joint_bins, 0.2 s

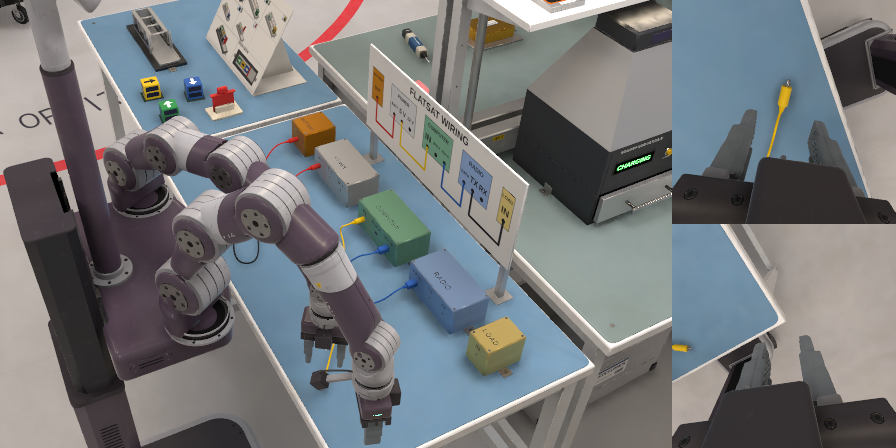R joints 57 20 20 106 0 33 -39, 261 -498 182, 1 -1 -100, -31 -95 1, 32. L joints -61 54 15 69 2 43 -64, 292 -250 80, -3 1 -100, -83 56 3, 55. Torso joints 789. Base. Camera -146 -1153 1349, 34 66 -67, 90 -44 1

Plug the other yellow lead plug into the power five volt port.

128 128 128 128 128 128 128 86 127 133 127 124 128 129 123 148 128 128 128 128
